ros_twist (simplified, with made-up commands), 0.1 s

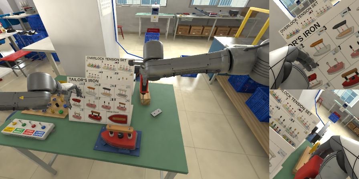R 682 37 300, -1 0 -100, 99 15 -1, 35, tips 14 24 134, 27 75 135, 7 75 135, -11 46 60. L 569 420 202, 0 0 -100, -100 0 0, 75, tips 11 -6 134, 26 -96 135, 7 -97 135, -11 -44 71. Base. Head 8 40. Camera 141 14 692, 75 10 -65, 14 -99 0

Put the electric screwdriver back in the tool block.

right_twist: {linear: {x: 0.227, y: -0.016, z: -0.038}, angular: {x: -0.03, y: 0.02, z: 0.03}}
right_gripper: {position: 0.020}
right_thumb: {thumb_x: 0.000, thumb_y: 0.000, thumb_z: 0.000}
right_index: {index_x: 0.000, index_y: 0.000, index_z: 0.000}
right_middle: {middle_x: 0.000, middle_y: 0.000, middle_z: 0.000}
right_ring: {ring_x: 0.000, ring_y: 0.000, ring_z: 0.000}
left_twist: {linear: {x: 0.000, y: 0.000, z: 0.000}, angular: {x: 0.00, y: 0.00, z: 0.00}}
left_gripper: {position: 0.075}
left_thumb: {thumb_x: 0.000, thumb_y: 0.000, thumb_z: 0.000}
left_index: {index_x: 0.000, index_y: 0.000, index_z: 0.000}
left_middle: {middle_x: 0.000, middle_y: 0.000, middle_z: 0.000}
left_ring: {ring_x: 0.000, ring_y: 0.000, ring_z: 0.000}
cmd_vel: {linear: {x: 0.000, y: 0.000}, angular: {z: 0.00}}
head: {pan: 0.00, tilt: 0.00}
